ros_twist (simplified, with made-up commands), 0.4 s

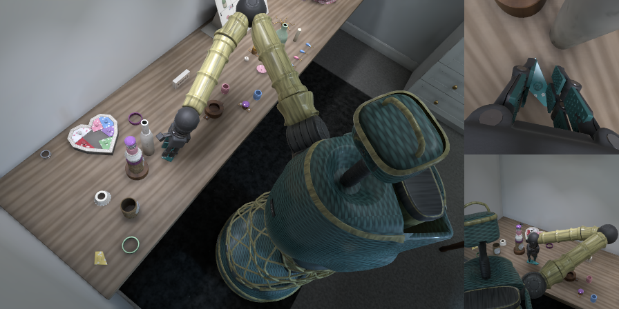R 558 -306 38, 29 2 -96, 6 -100 0, 27. Base. Camera 538 294 1154, -19 -45 -87, -98 8 17

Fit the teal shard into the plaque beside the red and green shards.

twist: {linear: {x: 0.000, y: 0.000, z: -0.006}, angular: {x: 0.00, y: 0.00, z: 0.00}}
gripper: {position: 0.027}
cmd_vel: {linear: {x: 0.000, y: 0.000}, angular: {z: 0.000}}
